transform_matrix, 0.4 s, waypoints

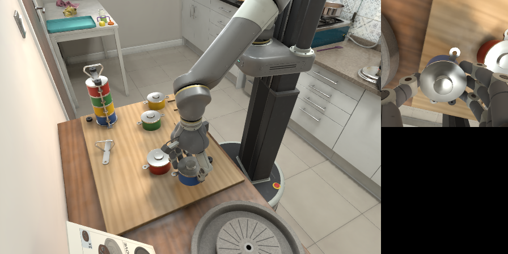R 440 421 106, 0 0 -100, 44 -90 0, 77, tips 0 -53 176, 30 36 178, 0 47 178, -30 37 178. Base. Camera 569 918 701, -19 -74 -64, -97 24 1
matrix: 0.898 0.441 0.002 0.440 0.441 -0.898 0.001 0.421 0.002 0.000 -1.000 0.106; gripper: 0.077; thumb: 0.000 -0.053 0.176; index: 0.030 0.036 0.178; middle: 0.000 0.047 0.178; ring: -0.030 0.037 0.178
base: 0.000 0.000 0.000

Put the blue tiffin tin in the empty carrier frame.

matrix: 1.000 -0.008 -0.007 0.416 -0.008 -1.000 -0.001 0.375 -0.007 0.001 -1.000 0.224; gripper: 0.063; thumb: 0.000 -0.028 0.172; index: 0.030 0.021 0.175; middle: 0.000 0.033 0.176; ring: -0.030 0.022 0.175
